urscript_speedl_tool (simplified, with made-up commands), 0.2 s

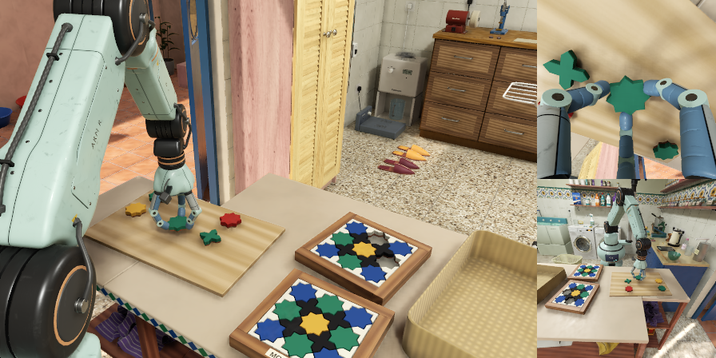R -213 593 883, 0 100 0, -86 0 51, 45, tips 0 -31 146, 27 15 146, -26 14 146. Base. Camera 641, 0 48 88, 100 0 0

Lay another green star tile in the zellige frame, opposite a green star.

speedl(in_tool([-0.067, -0.146, -0.080, -0.04, 0.02, 0.04]), a=5)
rq_move(201)
set_thumb([0.000, 0.000, 0.000])
set_index([0.000, 0.000, 0.000])
set_middle([0.001, 0.005, 0.003])
set_base([0.000, 0.000, 0.00])
